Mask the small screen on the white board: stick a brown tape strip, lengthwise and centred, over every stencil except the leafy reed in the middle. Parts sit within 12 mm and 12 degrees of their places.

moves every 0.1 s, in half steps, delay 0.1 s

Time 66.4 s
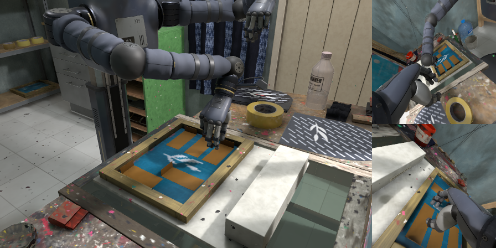C529 R522610435500600500450500414037t515521624i523573625m506572625r490540566l478539560e461547431 L556549503500600500558500581028t515475624i524432625m506432625r490460566l479461559e559538588

R482434418500468500500e447436450
R482438422500468500500e445430458
R484442428500472500500
R489458446499480502500
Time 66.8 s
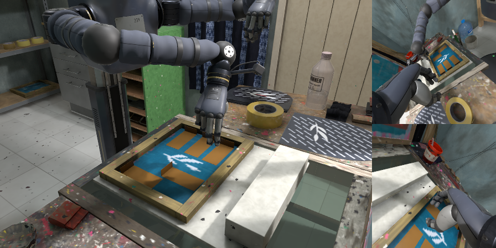C529 R518596417501600500472500404037t515521624i523573625m506573625r490540566l478539560e449533420 L556549502500600500558500581028t515475624i524432625m506432625r490460566l479461559e559537588

R494472466500486500500
R496488485
hold
hold
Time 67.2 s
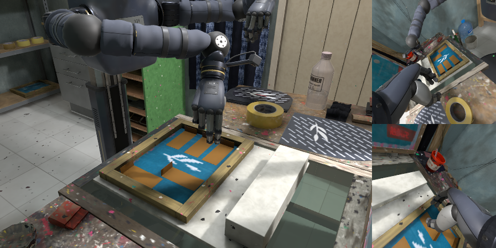C529 R516589408500600501483501402037t515521624i523573625m506573625r490540566l478539560e442528416 L556549502500600500558500581028t515475624i524432625m506432625r490460566l479461559e559538588

hold
hold
hold
hold
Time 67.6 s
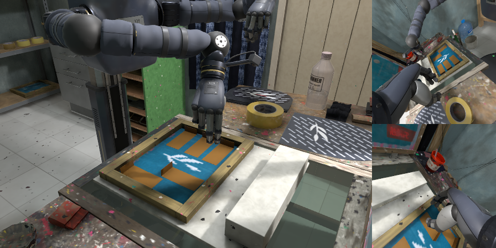C529 R516589409500600500483500402037t515521624i523573625m506573625r490540566l478539560e442529416 L556549503500600500558500581028t515475624i524432625m506432625r490460566l479461559e559538588

hold
hold
hold
hold
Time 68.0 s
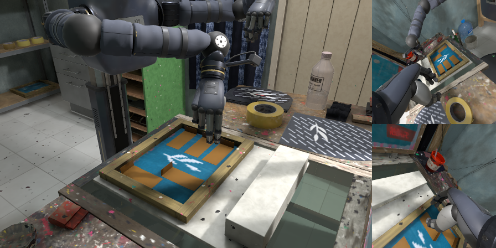C529 R516589409500600500482500402037t515521624i523573625m506573625r490540566l478539560e442529416 L556549503500600500558500581028t515475624i524432625m506432625r490460566l479461559e559538588

hold
hold
hold
hold
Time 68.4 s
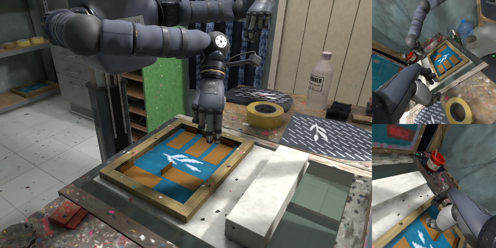C529 R516589409500600500482500402037t515521624i523573625m506573625r490540566l478539560e442529416 L556549503500600500558500581028t515475624i524432625m506432625r490460566l479461559e559538588

done
